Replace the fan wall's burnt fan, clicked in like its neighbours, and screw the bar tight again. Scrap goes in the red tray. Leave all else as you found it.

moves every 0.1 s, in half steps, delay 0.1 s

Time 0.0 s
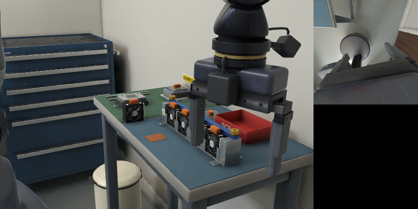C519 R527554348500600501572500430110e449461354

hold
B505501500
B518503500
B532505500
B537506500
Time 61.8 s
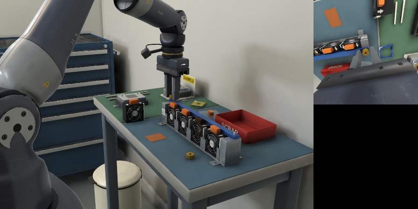C519 R510578490500600500450500587028e468484423

R501500498500608500500
R499500497500612500500
R500498496501610498500
R500498496501610498500
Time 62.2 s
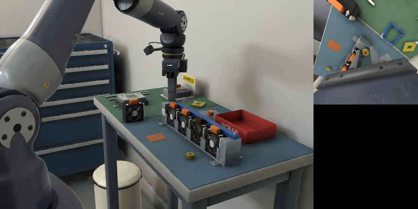C519 R510578490500600500528500596027e468485424

R501498498500612500500
R501498498500612500500
R499498497501612498500
R499498497501612498500
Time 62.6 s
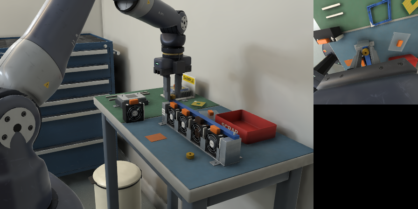C519 R510578490500600500590500543027e468485424

R499498497500610500500
R501498498502610501500
R501498498503610499500
R499498497501610498500
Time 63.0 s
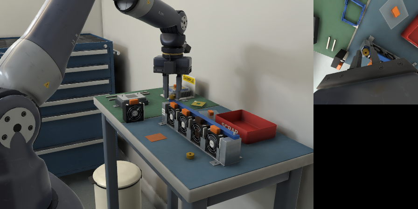C519 R510578490500600500589500453027e468485424

R499498497500612500500
R499498497500612500500
R499498497500612500500
R499498497501610498500
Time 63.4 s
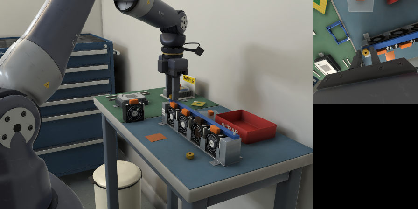C519 R510578490500600499535499406027e468485424

R501500498501612498500
R501498498501610498500
R499498497503612499500
R499498497503606499500
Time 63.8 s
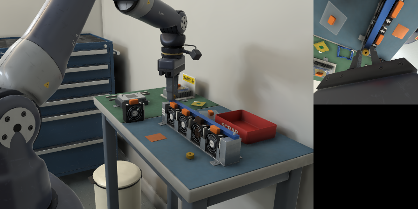C519 R510578490500600499454499411027e468485424

R499498497500582500500
R501498498500550500485
R501498498500508500500
R499498497500472500500
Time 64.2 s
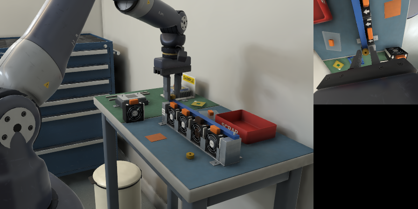C519 R510578490500600500416500445022e468485424

R499498497500432500500
R499498497500404500500
R499498497499390502492
R499498497499388502500
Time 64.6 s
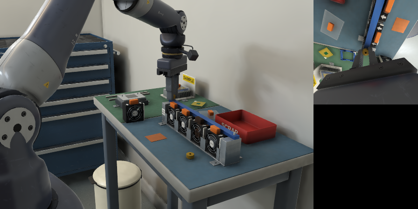C519 R510578490500600500458500409018e468485424

R499498497499390502500
R499498497499388502500
R499498497499390502500
R499498497500390500500
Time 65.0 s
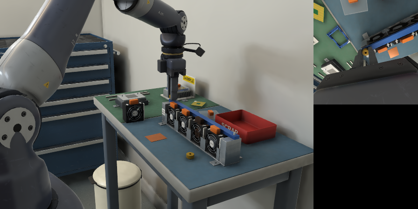C519 R510578490500600500539500408018e468485424

R499498497500388500500
R499498497498388499500
R499498497497390501500
R499498497499388502500
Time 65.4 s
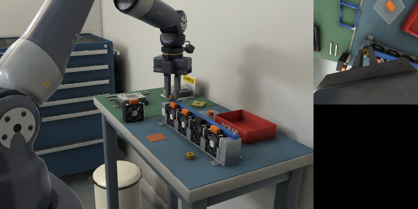C519 R510578490500600500597500476018e468485424

R499498497500386500500
R499498497500388500500
R499500497499390502500
R499500497500388500500
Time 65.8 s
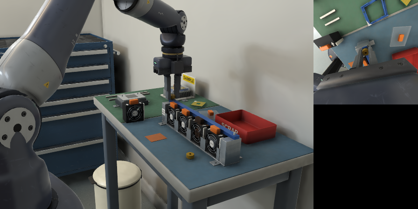C519 R510578490500600500582500557018e468485424

R499500497500390500500
R499500497499388502500
R499500497499388502500
R499500497499390502500
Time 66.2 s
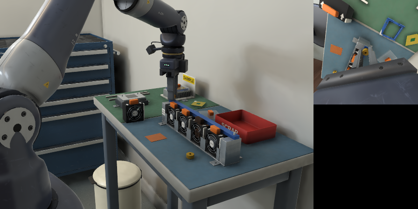C519 R510578490500600500523500597018e468484424

R499500497500390500500
R499498497500394500500
R499496497500418500500
R499494497500448500500
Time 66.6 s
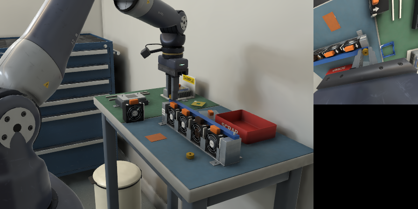C519 R510578490500600500448500585018e468484423

R499494497500474500500
hold
hold
R499480497500502500500
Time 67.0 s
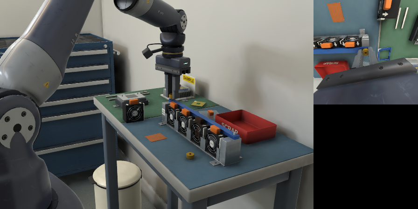C519 R510577490500600500434500575018e468484423

R494462493500508500500
R475458475500536500500
R453464456500566500500
R438478444500586500500
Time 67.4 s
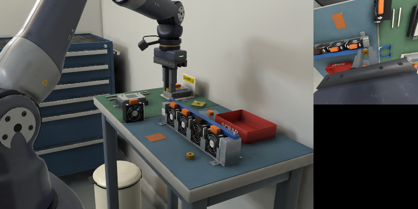C519 R506571487500600500449500586018e465481420

R432496442500596500500
R443516448500602500500
R454534459500604500500
R474560477500604500500
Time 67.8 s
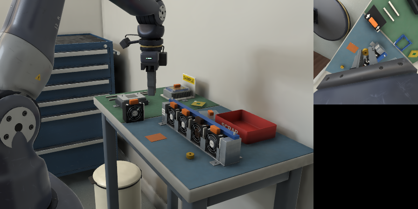C519 R492573475500600500528500596018e456471410

R491580490500600500500
R499584497500588500500
R501574498501574498500
R501556498501544498500
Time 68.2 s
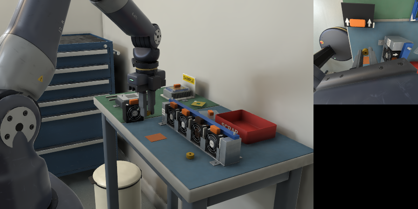C519 R491588474500600500578500563018e459474415

R501538498502516501500
R499526497
R501518498
hold
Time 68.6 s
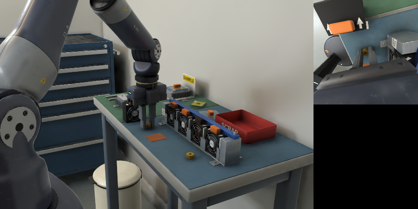C519 R491596474500600500585500552018e461478419

R500502500
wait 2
R500500500500500500512
R500498500
hold
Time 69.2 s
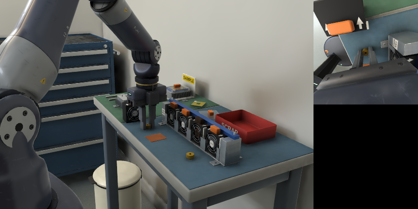C519 R491597474500600500585500552019e461479420

hold
hold
hold
hold
R500474496
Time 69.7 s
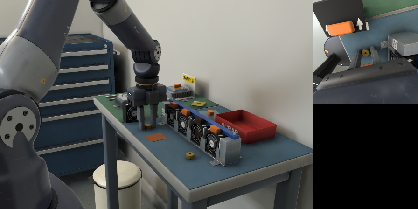C519 R491597474500600500585500552030e461479420

R500446496500502500500
R501420498
R506404496500504500500
R525404486500504500500
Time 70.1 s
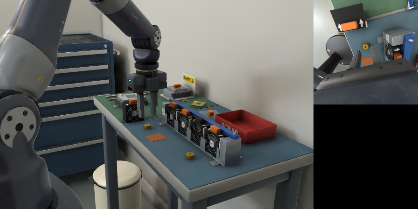C519 R491584474500600500586500551030e459474415

R549418474500504500497
R572452463500504500500
R590480455500504500500
R598498452
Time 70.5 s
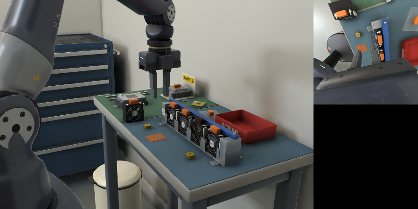C519 R506569467500600500588500548027e461470406

R598502452500502500500
R590510455500504500500
R577524461
R548536476
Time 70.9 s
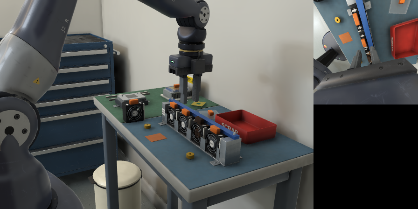C519 R523571458499600500589500546027e468472404

R518542492
R503534499
R498522499
R499510497
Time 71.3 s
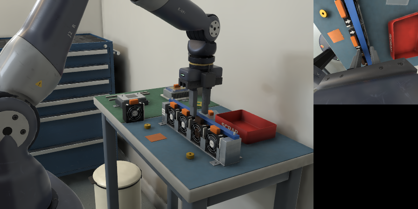C519 R528579456500600500589500546027e474476406

R499504497
hold
R498498499500500500481
hold
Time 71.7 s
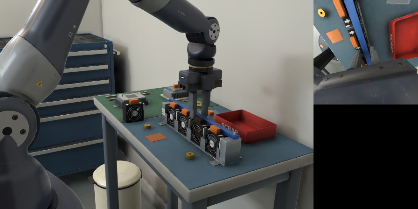C519 R528580456500600500589500546027e474476406

hold
hold
hold
hold
R499486497
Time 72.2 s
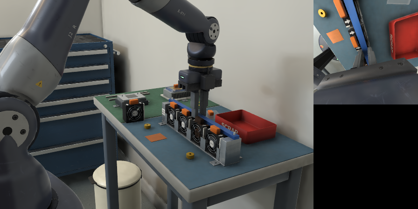C519 R528580456500600500589500546015e474476407

R501472498
R505454498
R516446498
R550458498
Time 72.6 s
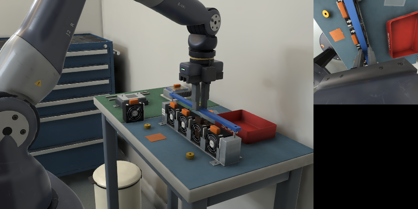C519 R529573456500600500589500546015e473475405

R580486499
R572534498
R546572498
R520590499
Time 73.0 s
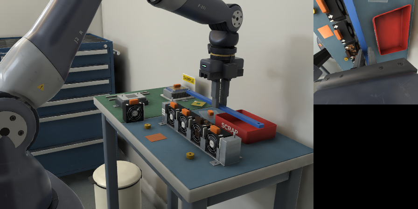C519 R542575456499600500589501546015e480480406

R504590500
R498570499
R499550497
R499530497
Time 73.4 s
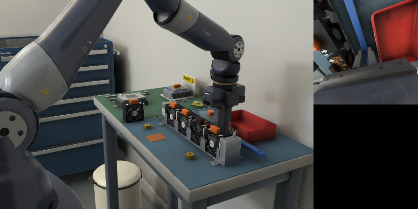C519 R544593456500600500589500546015e487488411

R499520497
R498508499
hold
hold
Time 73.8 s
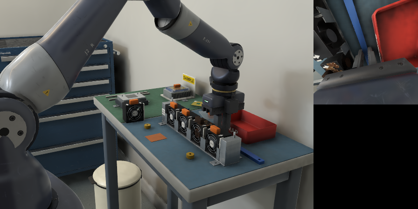C519 R544597456500600500589500546015e488490412

hold
R499500497
R499502497
R499498497
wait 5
R498496499501500498512
hold
R499494497500500500500
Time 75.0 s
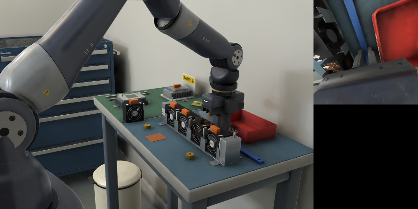C519 R544596456500600500589499546020e488490412

R501496498
hold
hold
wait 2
R499480497
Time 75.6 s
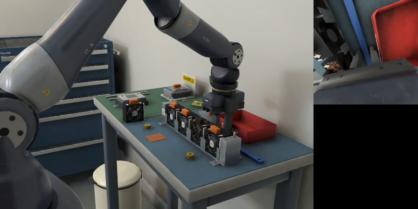C519 R544596456500600500589500546027e488490412

R499456497
R499430497
R497414497
R490406494
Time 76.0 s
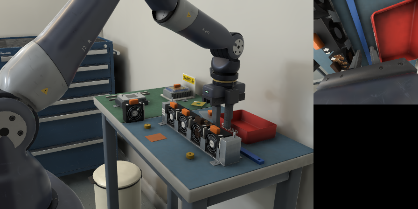C519 R544585456500600500589500546027e484484408

R477414487
R453442473
R430476460
R430510460
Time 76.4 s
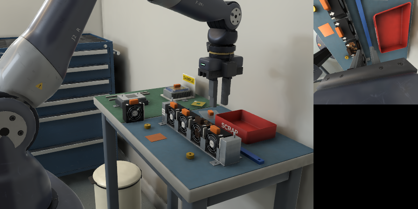C519 R539571453500600500589500546027e477477404

R446532468
R471540480
R490538492
R499530497
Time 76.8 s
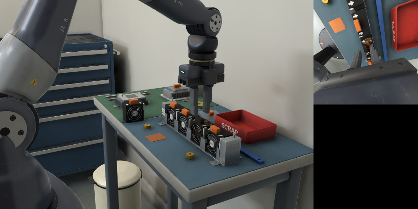C519 R527577446500600500589500546027e472472400

R500520500
hold
hold
R501498498500500500473
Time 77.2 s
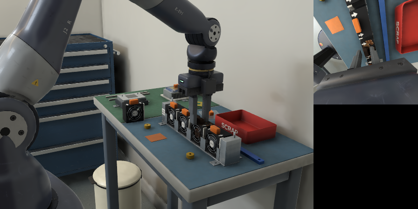C519 R527580446500600500589500546027e473473401

hold
hold
hold
hold
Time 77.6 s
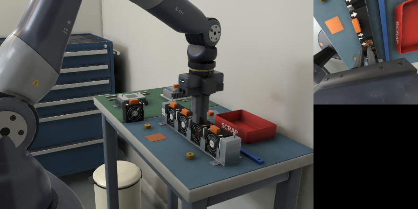C519 R527580446500600500589500546011e473473401

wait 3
R499492497
R499484497
R499478497
R499474497
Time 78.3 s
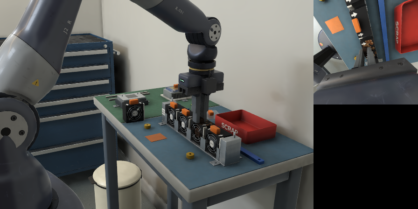C519 R527578446500600500589500546011e472472401

R498482499
R498482499
R498488499
hold
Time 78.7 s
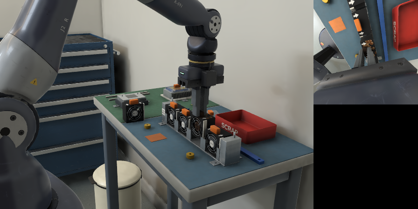C519 R527575446500600500589500546011e471472400

R501498498
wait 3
R499482497
R499460497
R498438499
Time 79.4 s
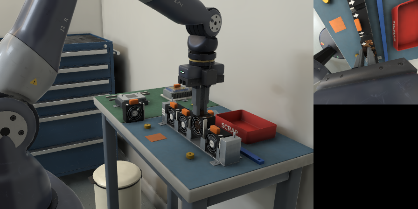C519 R527574446500600500589500546011e470471399

R504426501
R527434515
R551452528
R572480541
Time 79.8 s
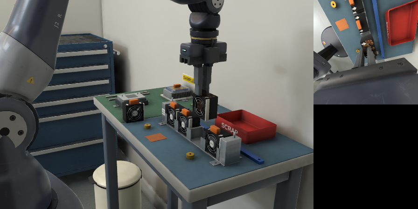C519 R531559449500600500589500546011e470471399

R581498546
R582514549
R578524547501502498500
R568534539
